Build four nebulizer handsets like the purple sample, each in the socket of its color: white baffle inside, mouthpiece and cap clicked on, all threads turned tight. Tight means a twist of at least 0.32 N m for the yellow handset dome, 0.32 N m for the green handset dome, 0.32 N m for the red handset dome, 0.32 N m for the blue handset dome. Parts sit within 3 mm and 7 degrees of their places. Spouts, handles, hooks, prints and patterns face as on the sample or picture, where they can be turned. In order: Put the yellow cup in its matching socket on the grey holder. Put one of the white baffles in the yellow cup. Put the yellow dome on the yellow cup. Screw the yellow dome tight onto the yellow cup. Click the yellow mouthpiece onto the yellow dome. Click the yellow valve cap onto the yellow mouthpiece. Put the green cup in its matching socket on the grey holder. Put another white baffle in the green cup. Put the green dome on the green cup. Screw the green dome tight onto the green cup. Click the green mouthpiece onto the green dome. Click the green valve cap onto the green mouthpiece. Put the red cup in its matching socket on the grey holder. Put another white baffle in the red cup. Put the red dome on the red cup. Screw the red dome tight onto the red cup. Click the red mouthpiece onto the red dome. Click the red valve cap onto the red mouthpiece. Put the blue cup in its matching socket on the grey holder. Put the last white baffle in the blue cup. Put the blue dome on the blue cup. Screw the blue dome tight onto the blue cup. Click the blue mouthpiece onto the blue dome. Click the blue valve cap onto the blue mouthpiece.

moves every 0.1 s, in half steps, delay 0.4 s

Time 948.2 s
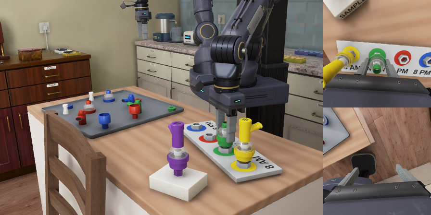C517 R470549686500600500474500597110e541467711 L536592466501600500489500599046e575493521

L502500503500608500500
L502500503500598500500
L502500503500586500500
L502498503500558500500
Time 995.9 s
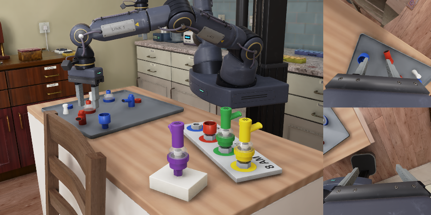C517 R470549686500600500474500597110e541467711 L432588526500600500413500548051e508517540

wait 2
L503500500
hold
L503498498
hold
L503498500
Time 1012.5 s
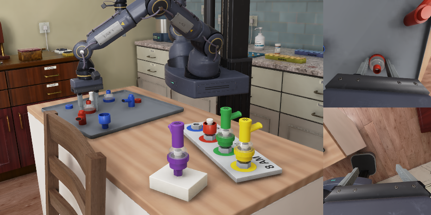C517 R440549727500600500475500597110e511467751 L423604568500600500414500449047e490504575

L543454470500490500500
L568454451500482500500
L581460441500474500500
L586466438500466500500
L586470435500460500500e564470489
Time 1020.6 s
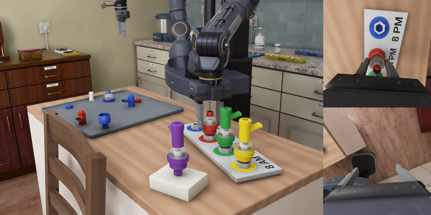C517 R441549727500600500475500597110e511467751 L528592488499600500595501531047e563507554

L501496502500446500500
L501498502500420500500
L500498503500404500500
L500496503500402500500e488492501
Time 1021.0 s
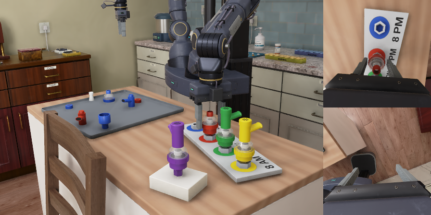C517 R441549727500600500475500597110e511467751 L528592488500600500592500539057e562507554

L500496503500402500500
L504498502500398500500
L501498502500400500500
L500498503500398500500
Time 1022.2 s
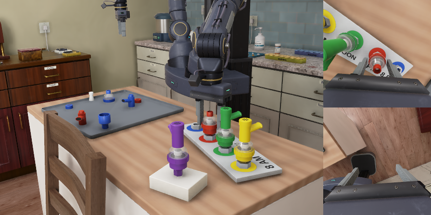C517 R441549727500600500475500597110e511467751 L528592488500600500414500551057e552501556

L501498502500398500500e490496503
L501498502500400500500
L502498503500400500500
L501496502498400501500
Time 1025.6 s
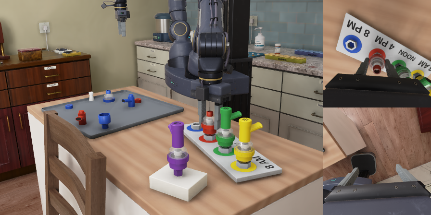C517 R441549727500600500475500597110e511467751 L528592488500600500567500426047e537497557

L502504503500602500500e524504495
L501504504500608500500
L501504504500608500500
L501504504500612500500
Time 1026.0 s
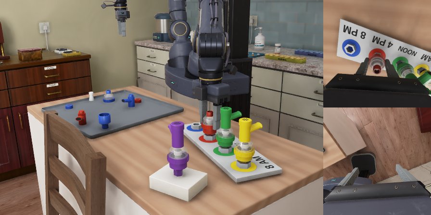C517 R441549727500600500475500597110e511467751 L528592488500600500541500409047e539498557

L501504504502610499500
L501504504502610499500e525510494
L501504504502610499500
L501504504501608502500
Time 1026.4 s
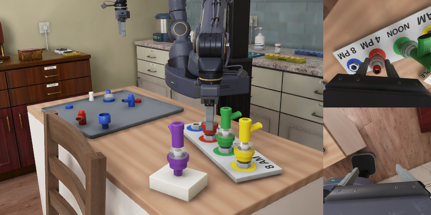C517 R441549727500600500475500597110e511467751 L528592488500600499463499407047e543498557

L501504504501608502500
L501502504502610499500
L502502506502612499500
L502502506502608499500
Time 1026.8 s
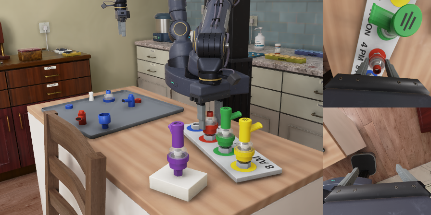C517 R441549727500600500475500597110e511467751 L528592488500600499406500465047e548499556

L502502506502608499500e524514495
L502502506502608499500
L504502505501608502500
L504502505503612500500
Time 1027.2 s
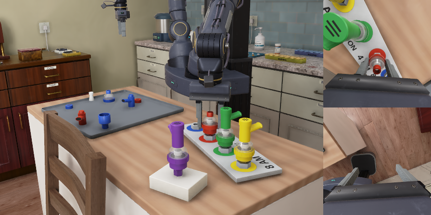C517 R441549727500600500475500597110e511467751 L528593488500600499411500545047e551500556

L504502505502610499500
L504502505500610500500
L504500505500610500500e522514496
L504500505502610499500
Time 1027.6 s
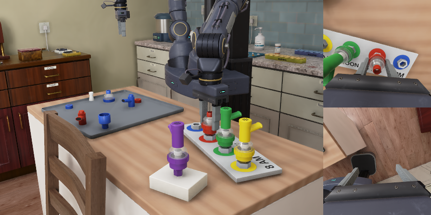C517 R441549727500600500475500597110e511467751 L528593488499600500471500596047e556503555

L504500505502608499500
L504500505500594500500
L504500505500576500500
L502500503500542500500
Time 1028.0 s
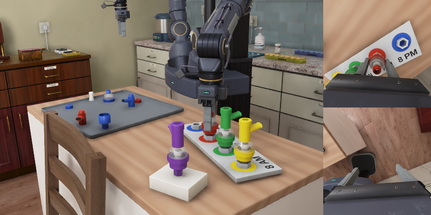C517 R441549727500600500475500597110e511467751 L528593488500600500551500586047e560505554

L502500503502514499500
hold
hold
L502500503500502500510
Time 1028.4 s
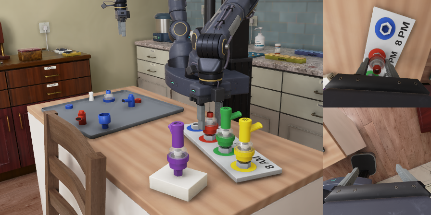C517 R441549727500600500475500597110e511467751 L528593488499600500592501540047e562507554

hold
hold
hold
L501496502500494500500
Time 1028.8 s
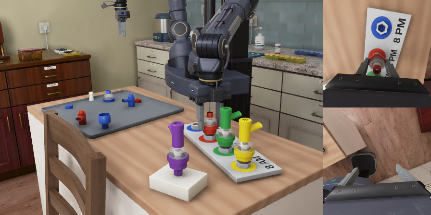C517 R441549727500600500475500597110e511467751 L528593488500600500593500537047e562507554

L501496502500472500500
L500498503500446500500e496496501
L500498503500422500500
L501498502500408500500
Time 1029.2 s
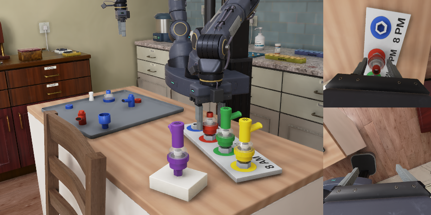C517 R441549727500600500475500597110e511467751 L528593488500600500593500537057e562507554

L501496502500400500500
L501496502500398500500e487490502
L501498502500398500500
L501498502500402500500
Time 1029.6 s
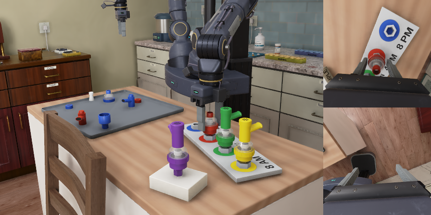C517 R441549727500600500475500597110e511467751 L528593488500600500567500575057e560505554

L500498503500402500500
L501498504500402500500
L502498503500414500500
L501498502500432500500e493498500
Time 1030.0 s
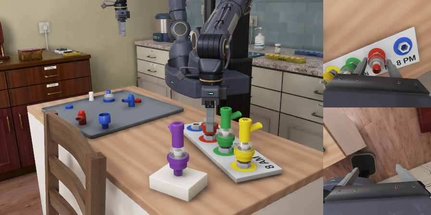C517 R441549727500600500475500597110e511467751 L528593488500600500496500600057e556503555

L501498502500460500500
hold
hold
L501496502500502500496
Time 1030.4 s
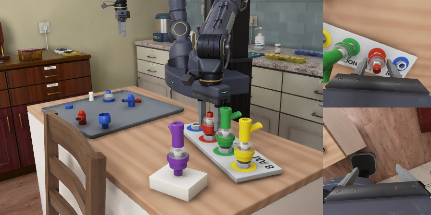C517 R441549727500600500475500597110e511467751 L529593488500600500433500575057e553501555

hold
L500498503500500500500
L500498503500500500496
hold
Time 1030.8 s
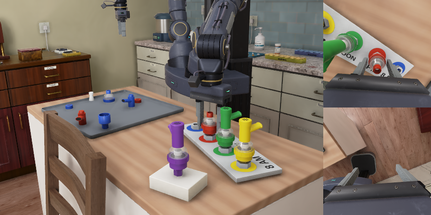C517 R441549727500600500475500597110e511467751 L528593488500600500426500567057e553501555

L501498502500500500496
hold
L501498502500500500496
hold
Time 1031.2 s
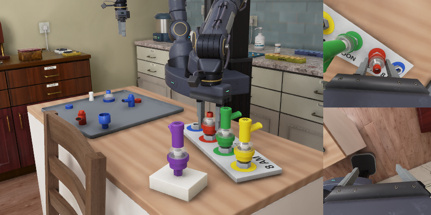C517 R441549727500600500475500597110e511467751 L528593488500600500426500567049e553501555

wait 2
L501500502
L501500502498504501500
L501500502498526501500
L501500502500554500500
L501500502500576500500
L501500502500590500500
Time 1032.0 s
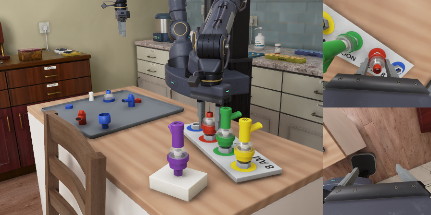C517 R441549727500600500475500597110e511467751 L528593488500600500426500568046e553502555

L500500503500596500500
L501500504500598500500e523512498
L501500504498596501500
L501500504500596500500
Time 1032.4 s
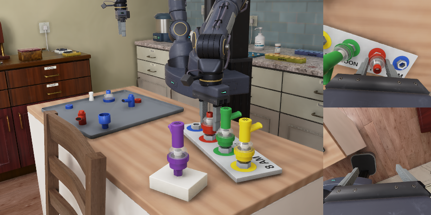C517 R441549727500600500475500597110e511467751 L529593488500600500462500593046e555503555

L501500504500582500500
L501500504501566502500
L499500506501540502500
hold
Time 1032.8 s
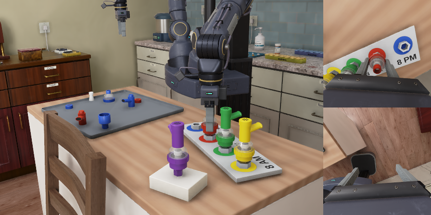C517 R441549727500600500475500597110e511467751 L529593488500600499534501594046e559505554

hold
L500500507502480499500
L500500507502460499500
L499500506500468500500
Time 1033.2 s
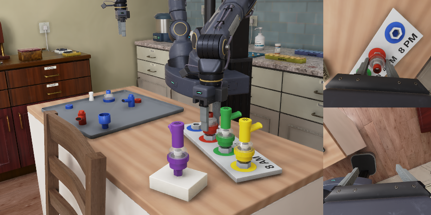C517 R441549727500600500475500597110e511467751 L529593488500600500567500574046e560506554

L499500506
hold
hold
L501500504503498500513
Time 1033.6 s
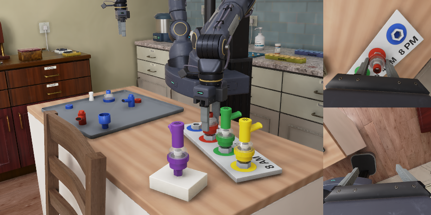C517 R441549727500600500475500597110e511467751 L529593488500600499554500584046e559505554

hold
hold
hold
hold
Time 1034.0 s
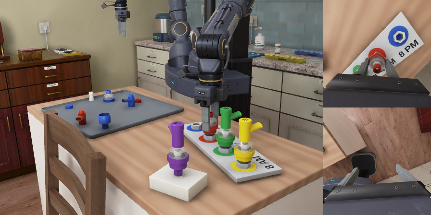C517 R441549727500600500475500597110e511467751 L529593488500600499552500585046e559505554

hold
hold
hold
L500478503
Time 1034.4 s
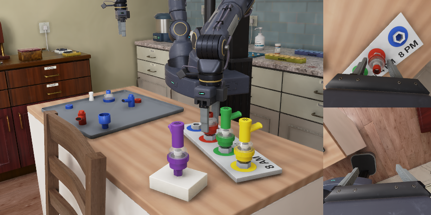C517 R441549727500600500475500597110e511467751 L528594488500600500552500586059e559505554

L500454503
L496430505
L489416508498502501500e499470518
L460424520500506500500
L434442532500510500500
L413462541500514500500
